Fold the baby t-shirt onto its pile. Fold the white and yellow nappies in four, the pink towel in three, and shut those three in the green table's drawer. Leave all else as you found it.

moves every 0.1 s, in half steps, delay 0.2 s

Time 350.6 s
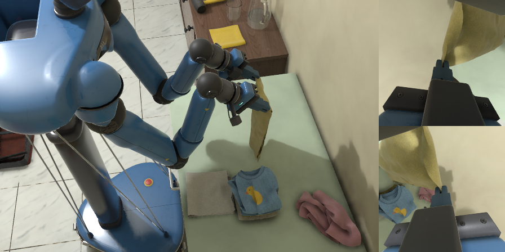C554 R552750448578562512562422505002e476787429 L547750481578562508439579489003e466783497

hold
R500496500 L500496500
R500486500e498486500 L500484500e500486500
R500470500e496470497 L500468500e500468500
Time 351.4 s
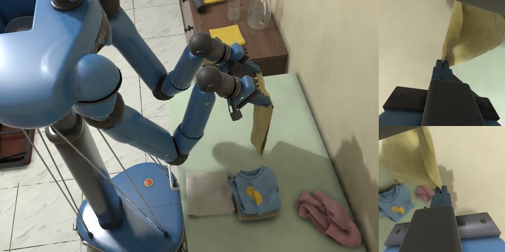C554 R552741448578562512562421505002e477779430 L547742481578562508439579489003e466775496

L500488500
hold
hold
hold
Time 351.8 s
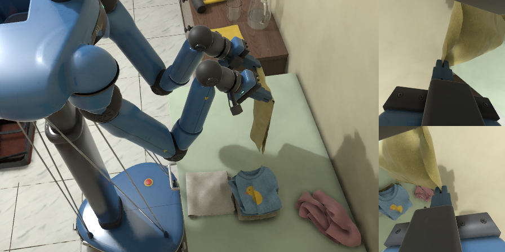C554 R552738448578562512562422505002e476775429 L547738481578562508439579489003e466771497

hold
hold
hold
hold
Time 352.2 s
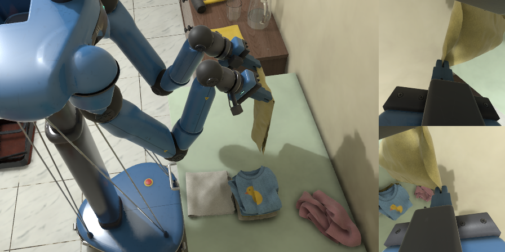C554 R552738448578562512562422505002e476775429 L547738481578562508439579489003e466771497

B499499500
B494494500
R498498500 B486487500
B479480500
R491494491502500498500 B473475500
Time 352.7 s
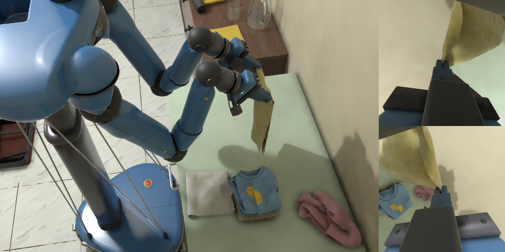C554 R551738446577562512562422506002e474775427 L546739480578562508439578489003e463771494

B468471500
B466469500
B466468500
B467469501
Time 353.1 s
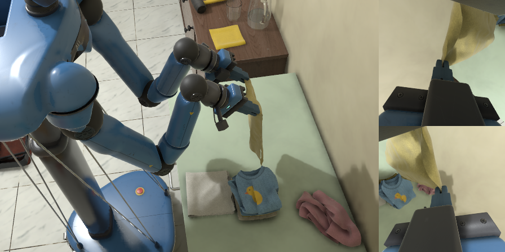C554 R538738431578562512561421505002e462775413 L533738464578561508439579489003e452771480

B469471501
R500500500 B474476500
B479481500
B487488500
